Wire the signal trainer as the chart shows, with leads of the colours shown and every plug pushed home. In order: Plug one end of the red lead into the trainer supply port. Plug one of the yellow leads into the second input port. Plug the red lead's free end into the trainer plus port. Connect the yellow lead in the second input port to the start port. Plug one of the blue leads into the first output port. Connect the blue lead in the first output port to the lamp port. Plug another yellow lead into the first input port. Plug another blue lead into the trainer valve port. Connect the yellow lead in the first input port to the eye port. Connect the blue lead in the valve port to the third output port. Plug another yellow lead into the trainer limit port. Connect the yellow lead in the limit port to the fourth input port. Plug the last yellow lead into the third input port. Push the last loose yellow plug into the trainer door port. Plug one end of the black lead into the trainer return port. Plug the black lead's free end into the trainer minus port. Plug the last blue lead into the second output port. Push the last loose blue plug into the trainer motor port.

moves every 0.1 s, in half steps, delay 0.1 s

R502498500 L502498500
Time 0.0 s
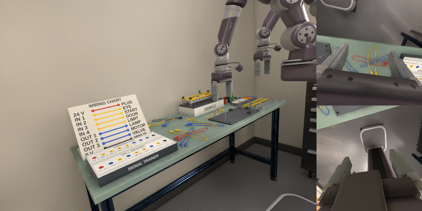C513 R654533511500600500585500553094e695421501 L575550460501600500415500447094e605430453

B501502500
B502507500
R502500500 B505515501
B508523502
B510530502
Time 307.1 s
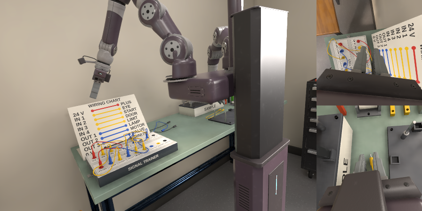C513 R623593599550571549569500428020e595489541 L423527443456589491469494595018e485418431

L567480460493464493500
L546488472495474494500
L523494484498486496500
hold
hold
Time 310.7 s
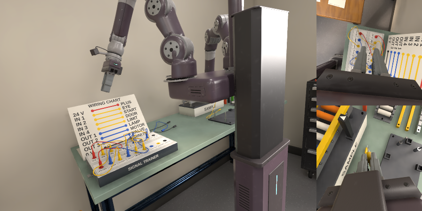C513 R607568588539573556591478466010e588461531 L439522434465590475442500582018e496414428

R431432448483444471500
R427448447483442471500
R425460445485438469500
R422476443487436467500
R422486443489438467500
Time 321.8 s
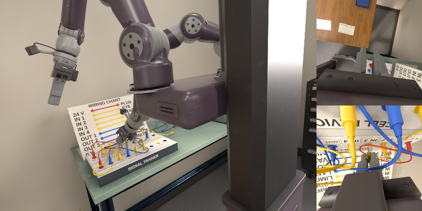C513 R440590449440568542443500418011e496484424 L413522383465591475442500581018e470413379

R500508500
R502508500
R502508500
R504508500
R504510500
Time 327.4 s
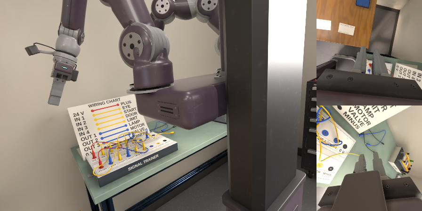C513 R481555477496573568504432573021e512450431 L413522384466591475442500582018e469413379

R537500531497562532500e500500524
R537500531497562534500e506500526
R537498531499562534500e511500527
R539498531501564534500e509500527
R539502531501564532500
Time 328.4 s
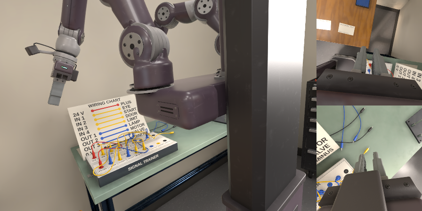C513 R499559493525580554595468503021e516451446 L413522384466591475442500582018e469413379

R535558529509566529500
R535570529509564529500
R533578527509560527500
R528582523508554523500
R522580516506538518500
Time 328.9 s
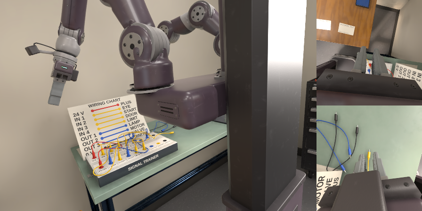C513 R508577501534584542583493445021e516466457 L413522384465591475442500582018e470413379

R511568509505520510500
R504550502
R502532500500500502500
R500516498
hold
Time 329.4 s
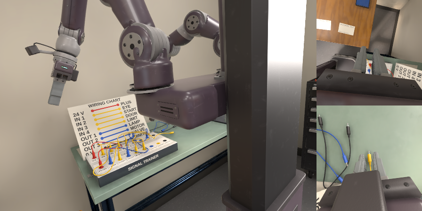C513 R510592503536585539574499433021e515480462 L413522384465591475442500582018e470413379

hold
R502500500
R500516500498504502500
R496532500496508504500
R494542501496508504500
R496546500496506504500
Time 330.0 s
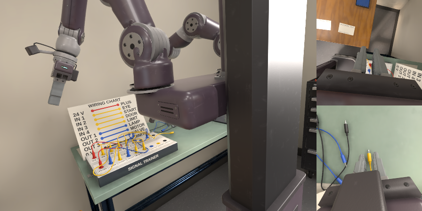C513 R509597503535586536572500431021e514487463 L413522384465591475442500582018e470413379

R498536498
R500522498
hold
hold
hold
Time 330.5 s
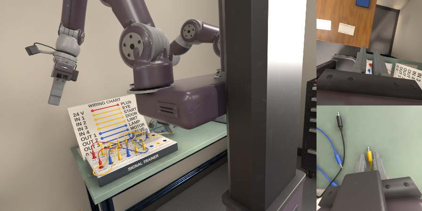C513 R508604503535587534571500429021e514492464 L413522384465591475442500581018e470413379

R502500500
hold
R504504500
R506510501
R504510502
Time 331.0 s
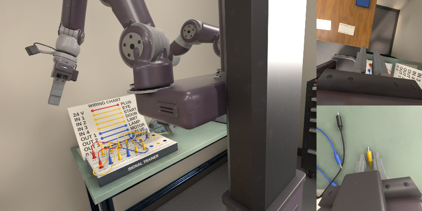C513 R508605503535587534571500429021e514492464 L413522384465591475442500581018e470413379

R502504500500502500479
R502500500
hold
hold
R502498500
R502486498
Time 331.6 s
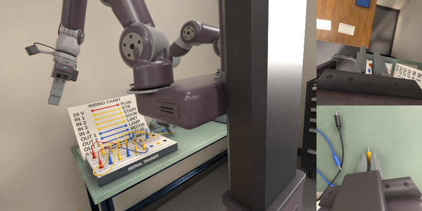C513 R508606504535587534570500429011e514494464 L413522384465591475442500581018e470413379

R502468498
R500444498
R499424494498500502500
R501410486497500508500
R502406476493500515500
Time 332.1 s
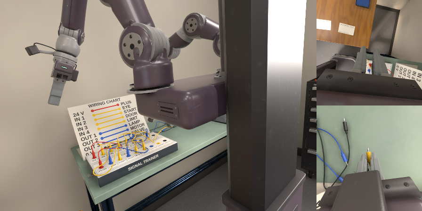C513 R508590502531589534571502429011e516477462 L413522384466591475442500581018e470413379

R505410463486500521500e531388491 Le500500502
R505420449481502530500
R506446433472504541500
R503468421462504548500
R498484438468504539500
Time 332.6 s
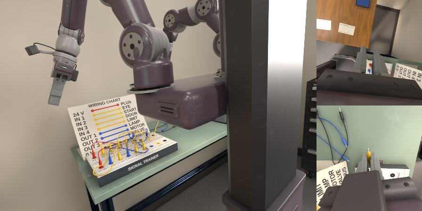C513 R508572487502599514568509427011e527451461 L413522383466591475442500581018e469413379

R503494472484506524500
R509500485489506513500
R502500480489504515500e543510482 Le500500500
R498496474488502519500
R500494474488502517500
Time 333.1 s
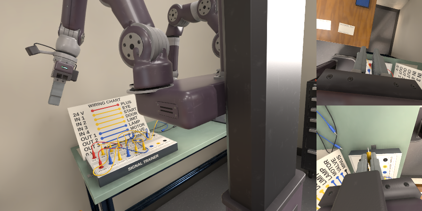C513 R508572481487599503563511423011e531448463 L413522384466591475442500581018e469413379

R500494476488502517500
R500492462477508528500
R500486440462514544500
R499478430457518552500e564526494
R500472434457518552500e544520522
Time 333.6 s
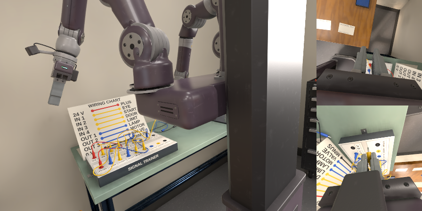C513 R508569468456588481551507414011e549454456 L413522384466591475442500581018e469414379

R493486448464516542500e521526536
R487510463474512527500e501538536
R486524477487506513500e490540525
R489526487
R495518492498500502500
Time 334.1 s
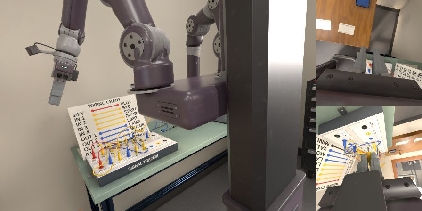C513 R505572459436571470542500409011e550463462 L413522384465591475442500582018e470414379

R500506496
hold
hold
hold
hold
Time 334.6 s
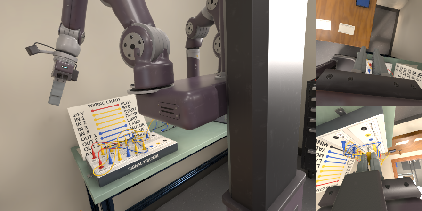C513 R505572458436571470542500409011e549464463 L413522384465591475442500582018e470414379

hold
hold
R491508493
R479518488500500502500
R468528483498500504500e467530509
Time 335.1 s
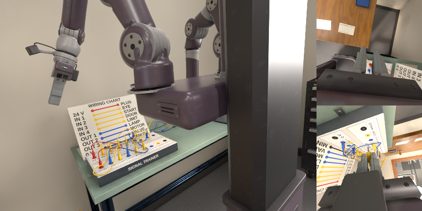C513 R502575457436570470543500410011e547466463 L413522384465591475442500581018e470414379

R462534479498500504500e461538508
R456540478498500504500e463546493 Le502504498
R456540476499502506500
R466536479
R479534486
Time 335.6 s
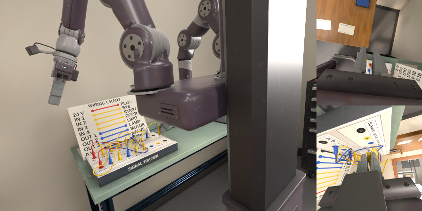C513 R492584452433568468542499409011e539476462 L413522384465591475442500581018e470414378

R489526495500500502500
R498518500
hold
R504502500
hold
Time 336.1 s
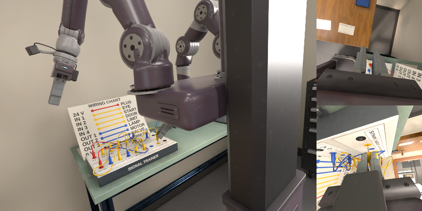C513 R490590451433567468542500409011e536482462 L413522384465591475442500581018e470414378

R502498498
hold
R502502500
R502508500
R502510500
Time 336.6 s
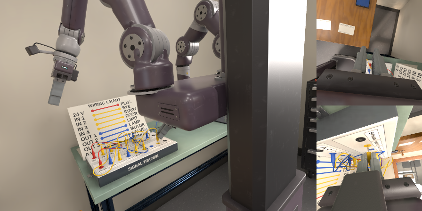C513 R490591451433567468542500409011e536483462 L413522384465591475442500581018e470414378

R502508500
R504510498
R502512498
R502514498
R502512498
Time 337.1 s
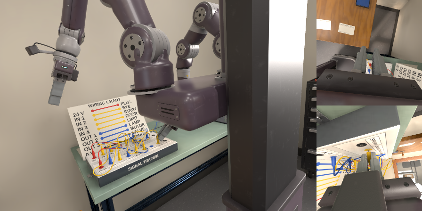C513 R490593451432566468542500409011e536486463 L413522384465591475442500581018e470414378

R502514498
R502518498
R502518498
R504518498
hold
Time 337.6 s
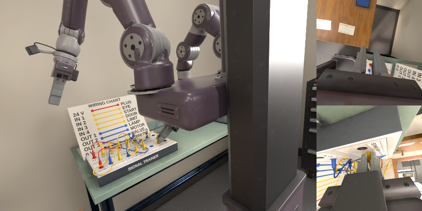C513 R490594451431565468542500409011e536488463 L413522383465591475442500581018e470414379

R500500500500500498500
R502500498502500496500
hold
hold
hold
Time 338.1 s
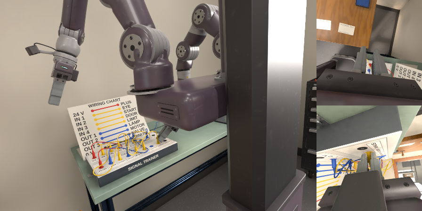C513 R490594452432566468542500409011e536488463 L413522384465591475442500581018e470414378

hold
R502500498500500498510
R504500498502500496507
hold
R502498498
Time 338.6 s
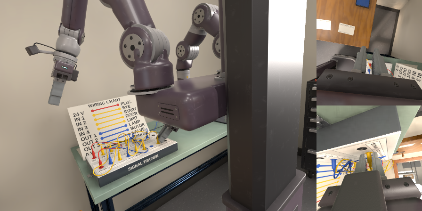C513 R490595451433567469542500409018e536487462 L413522384465591475442500581018e470414378

hold
R506492501
R513484505500500498500
R523464508501500494500
R531446511505500489503
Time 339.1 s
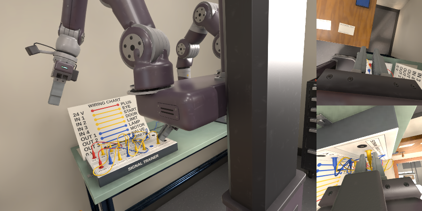C513 R492592452434568469542500409018e537485463 L413522384465591475442500581018e470414378

R536434517509500485500
R534428521512498481500
R530434543524494474500
R528446568535492467500
R526466588545490464500
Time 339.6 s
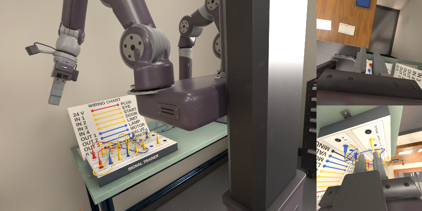C513 R501574463451585482545508411021e542458458 L413522383465591475442500581018e470414378

R523482600551488461500
R522492608550488457500
R524496610548490455500
R522496610544490454500
R522496610542492452500e426496549 Le500498500
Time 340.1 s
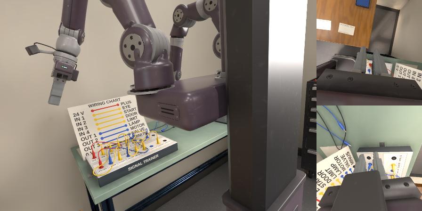C513 R507571488482597515560523423021e536451460 L413522384465591475442500582018e470414378

R524500608540494450500
R528502606533496449500
R528510602529496449500
R527522600525498447500
R524538588520502454500
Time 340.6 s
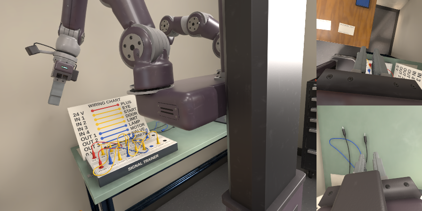C513 R514574520528585545574511433021e518461473 L413522383465591475442500582018e470414378

R519552571514502460500
R515562549511502471500
R511566529508500483500
R505556516505500493500
R503538506
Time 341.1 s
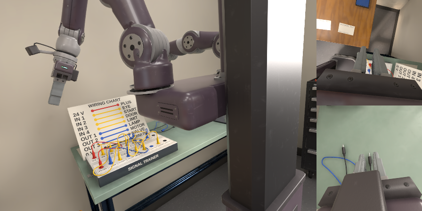C513 R517590532547573549573499432021e515488478 L413522384465591475442500582018e470414378

R502520500502498500500
hold
hold
hold
R502508502500502500500
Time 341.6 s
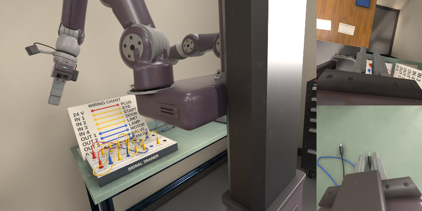C513 R517592532547572550574499433021e514490477 L413522384465591475442500581018e470414378

R504520504502504498500
R505536508504504498500
R505544510504504498500
R505544508504504498500
R504536504
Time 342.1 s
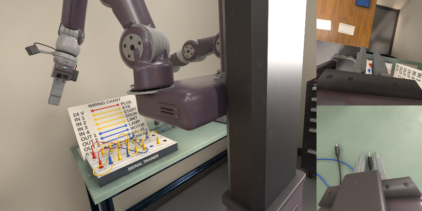C513 R517601534551570550571499430021e515500477 L413522384465591475442500582018e470414378

R502526500502500500500
R500514500
R500506498
hold
hold
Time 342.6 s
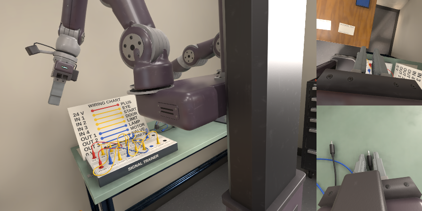C513 R517606534551569550571499429021e516509476 L413522384465591475442500581018e470414378

hold
R500498496
R497498492
R497500494
R500502498500500500479
hold
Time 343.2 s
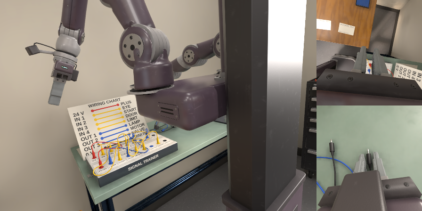C513 R517606533551569550571499429021e515509476 L413522384465591475442500581018e470414378

hold
hold
R502498500
R504486500
R504470500
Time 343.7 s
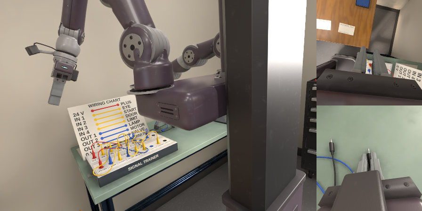C513 R517606533551569550571499429011e515508476 L413522384465591475442500581018e470414378

R504444498500502502500
R502422496498502504500
R499408486497502512500
R496402474496504522500
R492406461493506533500
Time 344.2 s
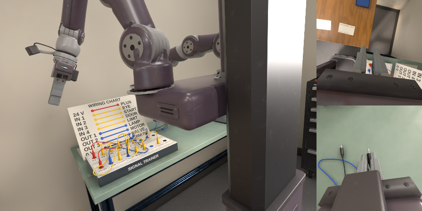C513 R516591532547572550571503429011e514489477 L413522384466591475442500581018e470414378

R491416451490506541500
R486436441485510550500
R484460431479512558500
R481480427476514563500
R481492425474516563500
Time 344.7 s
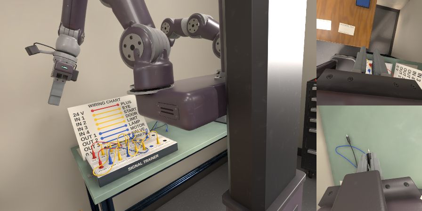C513 R512572519517590540560523424011e523457473 L413522383466591475442500581018e470414378

R483496423469516559500
R487498423467516555500
R487494425465518555500e575516463 Le500500500
R483488425461518558500
R481482425459518558500
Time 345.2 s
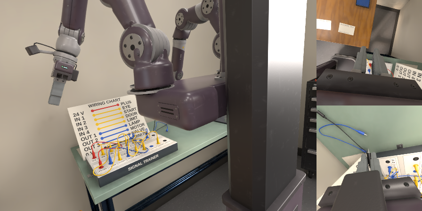C513 R507570497466593514529524407011e544454463 L413522384466591475442500581018e470414378

R479474430459518556500
R478482442462516548500
R478504460473510535500
R480522476484506522500
R485528487
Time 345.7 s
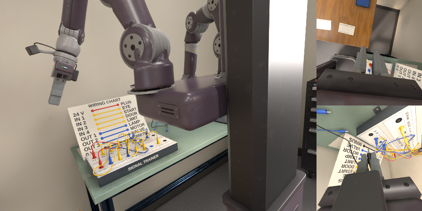C513 R501568482434575495510503401011e550459465 L413522384465591475442500581018e470414378

R489522495
hold
hold
R502498500
hold
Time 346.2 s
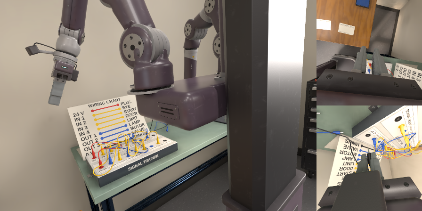C513 R499572481431572494509500400011e549464466 L413522384465591475442500582018e470414378

hold
hold
hold
hold
R488510497
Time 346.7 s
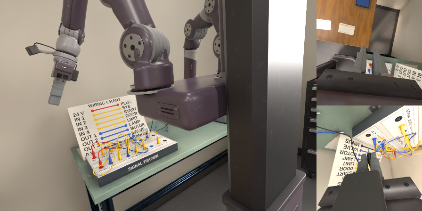C513 R499573481431572494509500400011e548464466 L413522384465591475442500581018e470414378

R471524495
R453538494
R443548495
R445552495
R455548494
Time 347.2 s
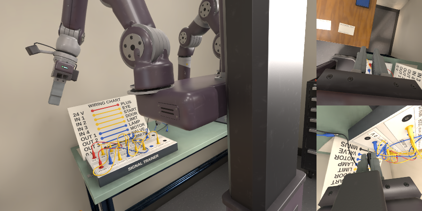C513 R488582480431572493509500400011e541473467 L413522384465591475442500582018e470414378

R476536496
R494524499
R502510500500500502500
hold
hold
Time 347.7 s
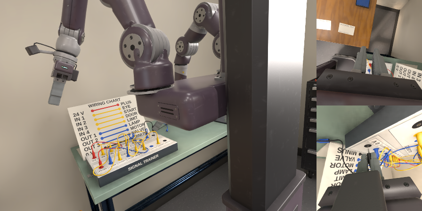C513 R483590480431572494509500400011e537482467 L413522384465591475442500581018e470414378

R502500498
hold
R500502500
R498504500
R500506500
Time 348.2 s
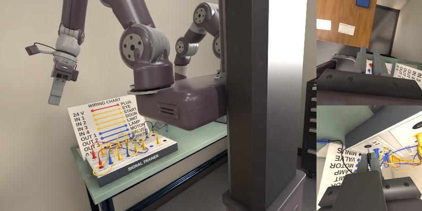C513 R483591480431572494509500400011e536483467 L413522384465591475442500581018e470414378

R502508500
R502510500
R502510498
R504510500
R504512500
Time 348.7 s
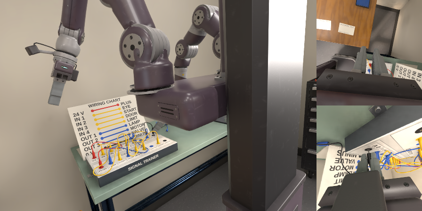C513 R483593480430571494509500400011e536485467 L413522383465591475442500581018e470414378

R504514500
R504514500
R504516500
R504518500
hold
